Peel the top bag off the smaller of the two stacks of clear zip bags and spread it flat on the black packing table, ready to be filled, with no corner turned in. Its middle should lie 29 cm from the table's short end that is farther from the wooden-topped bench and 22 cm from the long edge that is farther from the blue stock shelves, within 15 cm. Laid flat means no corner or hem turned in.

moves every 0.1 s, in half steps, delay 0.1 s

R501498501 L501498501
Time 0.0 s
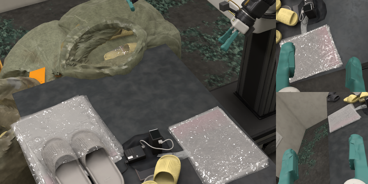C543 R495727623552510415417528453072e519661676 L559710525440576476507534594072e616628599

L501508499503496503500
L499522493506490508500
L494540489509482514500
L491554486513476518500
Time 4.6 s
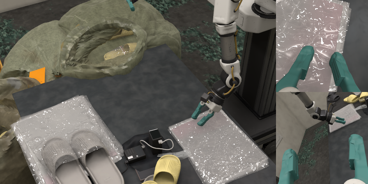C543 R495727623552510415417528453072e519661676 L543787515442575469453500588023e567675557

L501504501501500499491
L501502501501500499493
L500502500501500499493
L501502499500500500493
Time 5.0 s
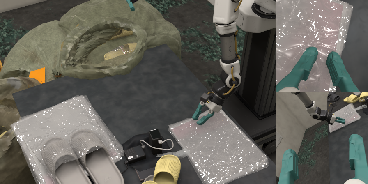C543 R495727623552510415417528453072e519661676 L543787515442575469453500588014e567675557

hold
L501502501500500500495
hold
hold
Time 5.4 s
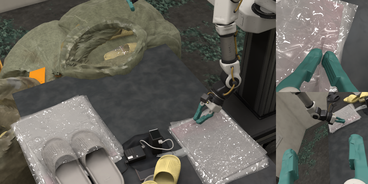C543 R495727623552510415417528453072e519661676 L543788515442575469453500588001e567675557

L503494500
L503480500
L500464503
L496450513
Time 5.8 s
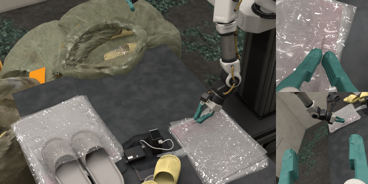C543 R495727622552510415417528453072e519661676 L543786515442576469453500588001e567674557

L494454514
L496472510
hold
L500498500
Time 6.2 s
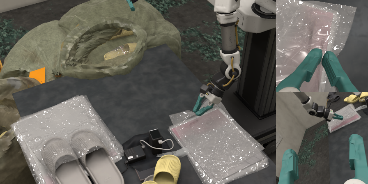C543 R495727623552510415417528453072e519661676 L542779517442576469453500588001e568667561

hold
hold
hold
hold
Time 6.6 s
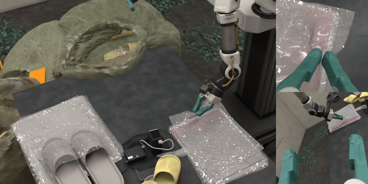C543 R495727623552510415417528453072e519661676 L542779517442576469453500588001e568667561

hold
hold
hold
L490496518
L476494541
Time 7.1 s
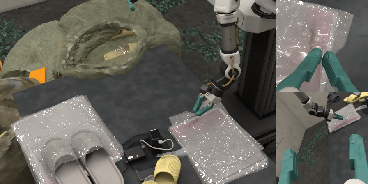C543 R495727623552510415417528453072e519661676 L542779517442576469453500588001e568667561

L459492569e465492558
L448492583499500501500e452496582
L441492591e452500593
L436494592e462498592
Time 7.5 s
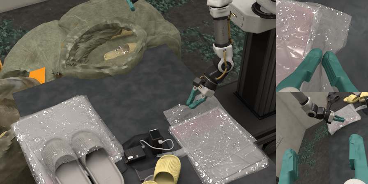C543 R495727623552510415417528453072e519661676 L535778527442575469453500588001e563665570

L434496589e466504596
L432498588499500501500e473506592
L429502585e479510586
L428504584e483518591
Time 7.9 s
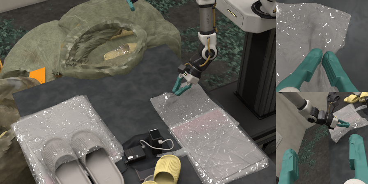C543 R495727623552510415417528453072e519661676 L523777544442575469453500588001e557665588

L427508582500500503500
L427510579
L427518576
L427522574499500501500
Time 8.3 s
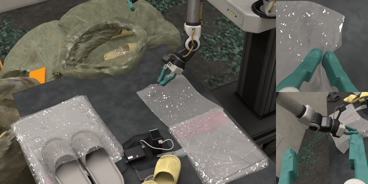C543 R495727623552510415417528453072e519661676 L509779560441574469453500588001e554669604

L435530565e493552566
L446532554e496552558
L462534541
L475532528
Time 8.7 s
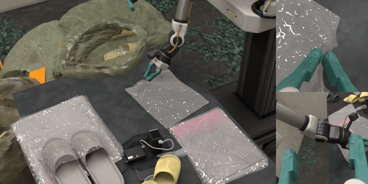C543 R495727623552510415417528453072e519661676 L496785572441574468453500588001e553677616

L487528516
L494522508
hold
L500504500500500500523
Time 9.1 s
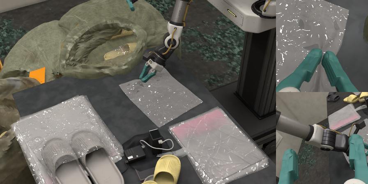C543 R495727623552510415417528453072e519661676 L492790577441574468453500588001e553684620

hold
hold
hold
L503504497500500500500
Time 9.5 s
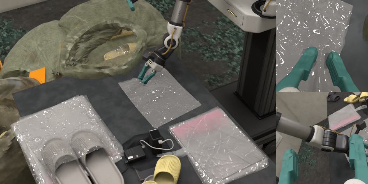C543 R495727623552510415417528453072e519661676 L492790577440574468453500588023e553685620

hold
hold
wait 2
L503490497
L504472496500500500540
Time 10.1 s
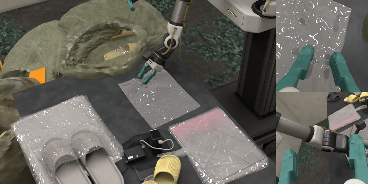C543 R495727623552510415417528453072e519661676 L492790577440573468453500588023e553685620

L506442494499500504540
L510420490497500506540
L520404480496500507540
L532398467494500508536
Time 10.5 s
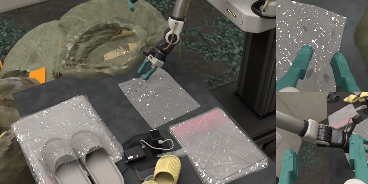C543 R495727623552510415417528453072e519661676 L493782576439572467453500588036e555677621

L544402453494500511500e533416476
L551410446494500511500e532422467
L558418439496500510500
L564422436494500508500
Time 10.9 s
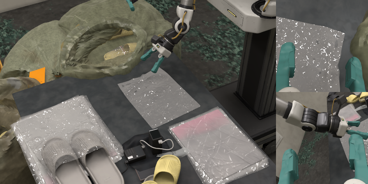C543 R495727623552510415417528452072e519661676 L500764569434567465453500588072e561662617

L568428432494500508500
L568434432493498510500
L561446439496500510500
L551458449496500507500
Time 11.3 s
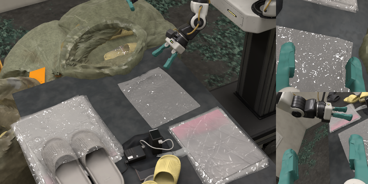C543 R495727623552510415417528453072e519661676 L511750557431562463453500588072e567650610

L532474467499500504500
hold
hold
hold
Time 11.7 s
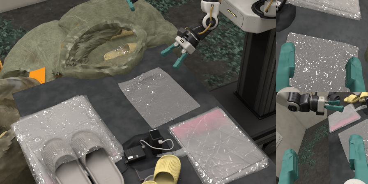C543 R495727623552510415417528453072e519661676 L518744550429559462453500588072e571646605

hold
hold
hold
hold
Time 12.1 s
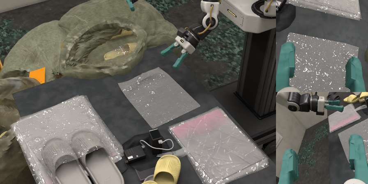C543 R495727623552510415417528453072e519661676 L518744550429559462453500588072e571646606

hold
hold
hold
hold
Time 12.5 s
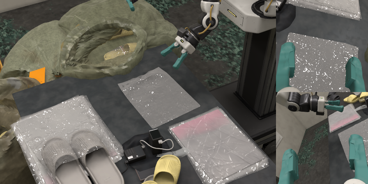C543 R495727623552510415417528453072e519661676 L518744550429559462453500588072e571646606

hold
hold
hold
hold
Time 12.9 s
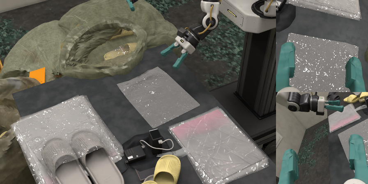C543 R495727623552510415417528453072e519661676 L518744550429559462453500588072e571646606

hold
hold
hold
hold
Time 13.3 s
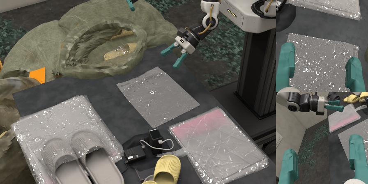C543 R495727623552510415417528453072e519661676 L518744550429559462453500588072e571646606

hold
hold
hold
hold
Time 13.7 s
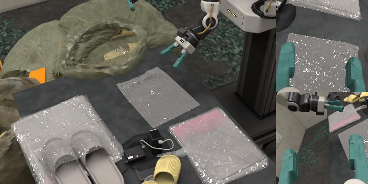C543 R495727623552510415417528453072e519661676 L518744550429559462453500588072e571646606

hold
hold
hold
hold
